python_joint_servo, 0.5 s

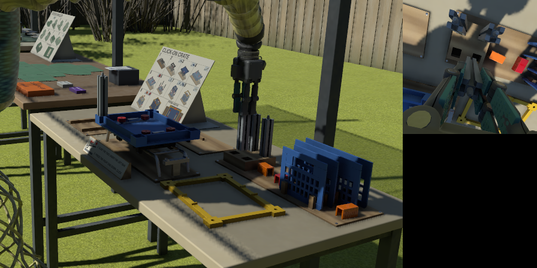R joints 99 40 65 93 -84 -71 47, 807 -209 194, 0 0 -100, 6 -100 0, 25. Torso joints 718. Base. Camera -112 -1554 562, 48 83 -27, 87 -49 5
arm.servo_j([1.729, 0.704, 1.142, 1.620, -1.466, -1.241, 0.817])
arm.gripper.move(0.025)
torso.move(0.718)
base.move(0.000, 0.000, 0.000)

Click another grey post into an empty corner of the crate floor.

arm.servo_j([1.775, 0.617, 1.169, 1.735, -1.449, -1.271, 1.010])
arm.gripper.move(0.000)
